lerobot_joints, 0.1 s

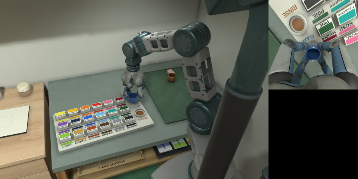R joints 21 -45 16 108 -1 57 11, 547 91 55, 0 1 -100, 97 23 0, 39, tips 0 -29 156, 28 0 158, 0 29 157, -29 0 158. Torso joints 529. Base. Camera -250 427 774, 72 -31 -62, -39 -92 0
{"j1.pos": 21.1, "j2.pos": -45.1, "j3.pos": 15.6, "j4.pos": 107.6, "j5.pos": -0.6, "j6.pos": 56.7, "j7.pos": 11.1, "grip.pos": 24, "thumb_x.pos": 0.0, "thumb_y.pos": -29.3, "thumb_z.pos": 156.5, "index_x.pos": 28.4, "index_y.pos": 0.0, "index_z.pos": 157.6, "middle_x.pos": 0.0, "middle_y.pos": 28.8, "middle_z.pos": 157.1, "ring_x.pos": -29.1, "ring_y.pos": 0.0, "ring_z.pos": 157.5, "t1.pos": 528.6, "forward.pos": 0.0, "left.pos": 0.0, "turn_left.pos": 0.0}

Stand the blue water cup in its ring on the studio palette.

{"j1.pos": 21.1, "j2.pos": -45.1, "j3.pos": 15.7, "j4.pos": 107.7, "j5.pos": -0.6, "j6.pos": 56.4, "j7.pos": 11.1, "grip.pos": 15, "thumb_x.pos": 0.0, "thumb_y.pos": -24.8, "thumb_z.pos": 155.0, "index_x.pos": 18.4, "index_y.pos": 0.0, "index_z.pos": 153.6, "middle_x.pos": 0.0, "middle_y.pos": 19.8, "middle_z.pos": 153.6, "ring_x.pos": -19.1, "ring_y.pos": 0.0, "ring_z.pos": 153.5, "t1.pos": 528.6, "forward.pos": 0.0, "left.pos": 0.0, "turn_left.pos": 0.0}
